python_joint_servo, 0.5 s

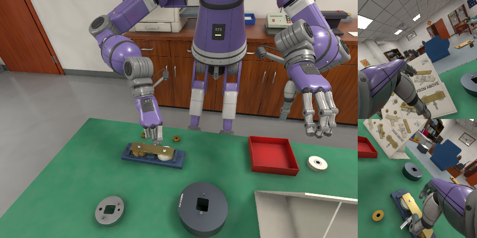R joints 69 51 -68 106 44 -51 30, 503 -148 88, 0 0 -100, 88 48 0, 29, tips 15 16 109, 16 75 108, 6 43 74, -10 40 66. L joints 42 42 -27 128 3 -78 57, 530 217 227, 43 2 -90, -88 -22 -42, 96, tips 15 12 123, 21 -106 124, 4 -106 125, -13 -107 122. Torso joints 467. Base. Camera 912 40 534, -74 -20 -65, -22 97 -5
right.servo_j([1.198, 0.887, -1.194, 1.850, 0.761, -0.892, 0.522])
right.gripper.move(0.029)
right.move_thumb(0.015, 0.016, 0.109)
right.move_index(0.016, 0.075, 0.108)
right.move_middle(0.006, 0.043, 0.074)
right.move_ring(-0.010, 0.040, 0.066)
left.servo_j([0.733, 0.734, -0.478, 2.226, 0.048, -1.365, 0.989])
left.gripper.move(0.096)
left.move_thumb(0.015, 0.012, 0.123)
left.move_index(0.021, -0.106, 0.124)
left.move_middle(0.004, -0.106, 0.125)
left.move_ring(-0.013, -0.107, 0.122)
torso.move(0.467)
base.move(0.000, 0.000, 0.000)

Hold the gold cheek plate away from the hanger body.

right.servo_j([1.132, 0.811, -1.123, 1.844, 0.519, -1.088, 0.885])
right.gripper.move(0.027)
right.move_thumb(0.017, 0.018, 0.106)
right.move_index(0.016, 0.076, 0.108)
right.move_middle(0.007, 0.043, 0.074)
